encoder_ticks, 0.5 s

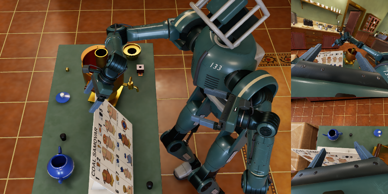R joints 87 26 -68 95 -127 103 70, 576 -125 354, 56 -13 -82, -23 -97 1, 90. L joints 41 43 32 134 -74 86 10, 325 235 557, 57 -82 -7, -82 -57 3, 110. Torso joints 392. Base. Camera 848 782 1462, -32 -56 -76, -87 50 0
3033,2344,1280,3127,604,3215,2848,90,2520,2539,2408,3567,1211,3029,2160,110,392,0,0,2048

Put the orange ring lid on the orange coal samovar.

3033,2388,1293,3152,616,3220,2837,90,2520,2540,2408,3567,1211,3029,2160,110,392,0,0,2047
